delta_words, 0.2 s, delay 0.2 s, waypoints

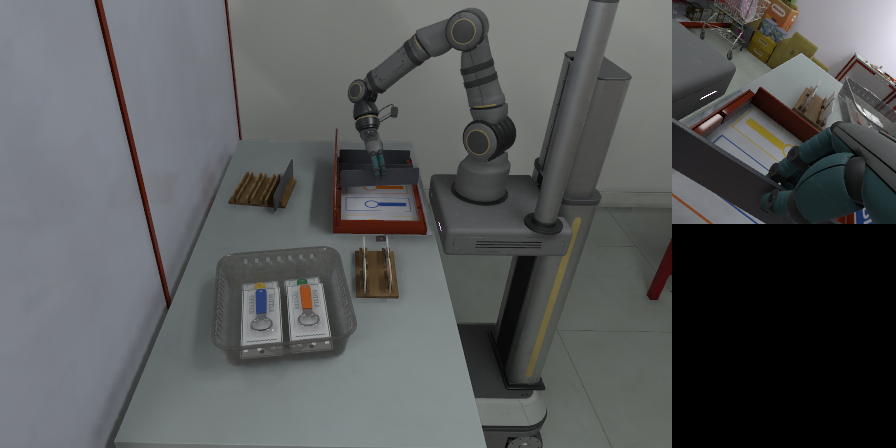R 121 654 1234, 20 98 -7, -4 -6 -100, 0, tips 13 33 105, 21 44 106, 5 47 106. Base. Camera 731, 0 55 83, 100 0 0

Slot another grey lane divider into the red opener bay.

R left 3 down 3 away 1 cw 5 open 1t502510497i498495498m500496498 B500500500
